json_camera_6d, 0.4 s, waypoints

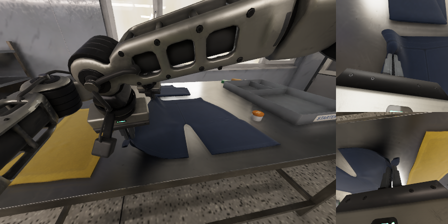R -110 64 319, -11 60 79, -96 14 -24, 5. L -88 -87 653, 5 39 92, 100 5 -8, 3. Base. Head 10 30. Camera 326, 0 -87 -50
{"right": {"position": [-0.110, 0.064, 0.319], "rotation": [0.261, 0.786, -0.561, -0.959, 0.145, -0.242], "gripper": 0.005}, "left": {"position": [-0.088, -0.087, 0.653], "rotation": [0.081, -0.918, 0.388, 0.995, 0.053, -0.082], "gripper": 0.003}, "base": [0.000, 0.000, 0.000], "head": [0.175, 0.525]}

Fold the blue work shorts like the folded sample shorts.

{"right": {"position": [-0.090, 0.035, 0.306], "rotation": [0.243, 0.799, -0.549, -0.964, 0.138, -0.226], "gripper": 0.001}, "left": {"position": [-0.075, -0.105, 0.645], "rotation": [0.075, -0.928, 0.364, 0.995, 0.048, -0.085], "gripper": 0.001}, "base": [0.000, 0.000, 0.000], "head": [0.176, 0.524]}
